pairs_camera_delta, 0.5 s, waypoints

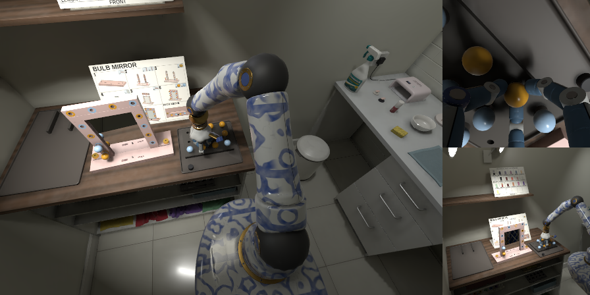R -84 -4 869, 0 56 83, -87 41 -28, 24, tips 0 -20 146, 17 10 146, -18 10 146. Base. Head -10 55. Camera 756, 0 -57 -82

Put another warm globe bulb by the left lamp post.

position x=-10 y=-20 z=-47 rotation rx=+4.1 ry=-1.0 rz=-4.2 grip=-15 thumb thumb_x=+0 thumb_y=+7 thumb_z=-3 index index_x=-9 index_y=-5 index_z=-4 middle middle_x=+9 middle_y=-5 middle_z=-4 | base forward=+0 left=+0 turn_left=+0.0 | head pan=+0.1 tilt=+0.0
